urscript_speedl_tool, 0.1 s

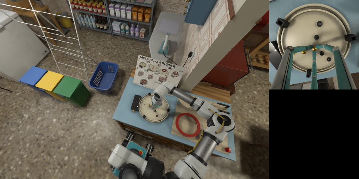R 173 952 332, 0 100 0, 44 0 -90, 10, tips 0 -10 198, 11 6 199, -10 7 199. Base. Camera 1799, 0 88 47, 100 0 0

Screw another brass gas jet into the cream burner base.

speedl(in_tool([0.000, 0.003, -0.029, 0.00, 0.00, 0.00]), a=5)
rq_move(234)
set_thumb([0.000, 0.000, 0.000])
set_index([0.000, 0.000, 0.000])
set_middle([0.000, 0.000, 0.000])
set_base([0.000, 0.000, 0.00])
